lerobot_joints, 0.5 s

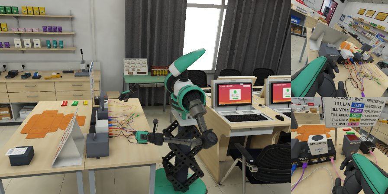R joints -23 66 24 98 73 -41 39, 482 -490 130, 28 44 -86, 84 -54 0, 13, tips 17 27 106, 17 67 108, 7 43 74, -10 40 66, -22 39 59. L joints -16 48 26 109 116 -68 8, 392 287 217, -14 -91 -40, -99 14 1, 14, tips 17 -27 107, 17 -67 108, 7 -43 75, -10 -41 66, -22 -39 60. Torso joints 298. Base. Camera 568 1516 934, -15 -93 -35, -99 15 3
{"right_j1.pos": -23.1, "right_j2.pos": 66.5, "right_j3.pos": 23.8, "right_j4.pos": 98.0, "right_j5.pos": 73.1, "right_j6.pos": -41.2, "right_j7.pos": 39.2, "right_grip.pos": 13, "right_thumb_x.pos": 17.4, "right_thumb_y.pos": 27.3, "right_thumb_z.pos": 106.1, "right_index_x.pos": 17.2, "right_index_y.pos": 66.9, "right_index_z.pos": 107.7, "right_middle_x.pos": 6.6, "right_middle_y.pos": 43.4, "right_middle_z.pos": 74.1, "right_ring_x.pos": -10.1, "right_ring_y.pos": 40.2, "right_ring_z.pos": 65.7, "right_little_x.pos": -21.6, "right_little_y.pos": 39.2, "right_little_z.pos": 59.3, "left_j1.pos": -15.6, "left_j2.pos": 47.7, "left_j3.pos": 26.1, "left_j4.pos": 108.7, "left_j5.pos": 115.6, "left_j6.pos": -68.2, "left_j7.pos": 7.9, "left_grip.pos": 14, "left_thumb_x.pos": 16.8, "left_thumb_y.pos": -26.5, "left_thumb_z.pos": 106.7, "left_index_x.pos": 17.2, "left_index_y.pos": -67.1, "left_index_z.pos": 107.5, "left_middle_x.pos": 6.5, "left_middle_y.pos": -43.5, "left_middle_z.pos": 74.5, "left_ring_x.pos": -9.7, "left_ring_y.pos": -40.7, "left_ring_z.pos": 65.8, "left_little_x.pos": -21.7, "left_little_y.pos": -39.2, "left_little_z.pos": 59.8, "t1.pos": 297.9, "forward.pos": 0.0, "left.pos": 0.0, "turn_left.pos": 0.0}

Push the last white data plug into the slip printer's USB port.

{"right_j1.pos": -23.1, "right_j2.pos": 66.4, "right_j3.pos": 23.8, "right_j4.pos": 97.8, "right_j5.pos": 73.3, "right_j6.pos": -41.1, "right_j7.pos": 38.9, "right_grip.pos": 13, "right_thumb_x.pos": 17.3, "right_thumb_y.pos": 27.2, "right_thumb_z.pos": 106.0, "right_index_x.pos": 17.1, "right_index_y.pos": 66.9, "right_index_z.pos": 107.6, "right_middle_x.pos": 6.6, "right_middle_y.pos": 43.4, "right_middle_z.pos": 74.2, "right_ring_x.pos": -10.4, "right_ring_y.pos": 40.3, "right_ring_z.pos": 65.0, "right_little_x.pos": -21.4, "right_little_y.pos": 39.0, "right_little_z.pos": 59.3, "left_j1.pos": -15.6, "left_j2.pos": 47.7, "left_j3.pos": 26.0, "left_j4.pos": 108.9, "left_j5.pos": 115.5, "left_j6.pos": -68.0, "left_j7.pos": 8.0, "left_grip.pos": 14, "left_thumb_x.pos": 17.2, "left_thumb_y.pos": -26.2, "left_thumb_z.pos": 106.9, "left_index_x.pos": 17.1, "left_index_y.pos": -67.0, "left_index_z.pos": 107.5, "left_middle_x.pos": 6.5, "left_middle_y.pos": -43.5, "left_middle_z.pos": 74.7, "left_ring_x.pos": -9.7, "left_ring_y.pos": -40.7, "left_ring_z.pos": 65.3, "left_little_x.pos": -21.6, "left_little_y.pos": -39.2, "left_little_z.pos": 59.9, "t1.pos": 297.9, "forward.pos": 0.1, "left.pos": 82.6, "turn_left.pos": 0.0}
